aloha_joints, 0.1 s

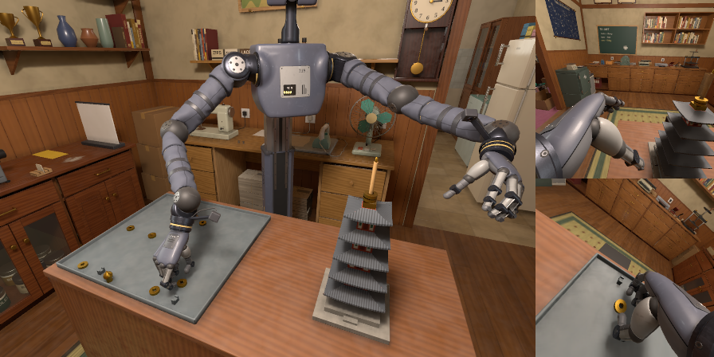R joints 25 50 -43 70 24 -46 69, 563 -484 20, 5 5 -100, 78 -62 0, 22, tips 16 21 106, 17 73 107, 6 43 74, -10 40 66, -22 39 59. L joints 71 12 -30 17 97 -55 -34, 786 145 293, 3 -70 -71, -93 24 -28, 96, tips 15 12 123, 21 -106 124, 4 -106 125, -13 -107 122, -28 -104 102. Torso joints 805. Base. Camera 1151 -387 580, -88 23 -42, 26 97 -1
[1.236, 0.217, -0.530, 0.296, 1.690, -0.964, -0.589, 1.00, 0.015, 0.012, 0.123, 0.021, -0.106, 0.124, 0.004, -0.106, 0.125, -0.013, -0.107, 0.122, -0.028, -0.104, 0.102, 0.437, 0.878, -0.750, 1.226, 0.413, -0.796, 1.197, 0.23, 0.016, 0.021, 0.106, 0.017, 0.073, 0.107, 0.006, 0.043, 0.074, -0.010, 0.040, 0.066, -0.022, 0.039, 0.059, 0.805, 0.000, 0.000, 0.000]

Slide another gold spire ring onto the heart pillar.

[1.237, 0.217, -0.530, 0.295, 1.690, -0.964, -0.589, 1.00, 0.015, 0.012, 0.123, 0.021, -0.106, 0.124, 0.004, -0.106, 0.125, -0.013, -0.107, 0.122, -0.028, -0.104, 0.102, 0.436, 0.854, -0.752, 1.185, 0.399, -0.769, 1.195, 0.23, 0.016, 0.020, 0.107, 0.017, 0.073, 0.107, 0.006, 0.043, 0.074, -0.010, 0.040, 0.065, -0.021, 0.040, 0.059, 0.805, 0.000, 0.000, 0.000]
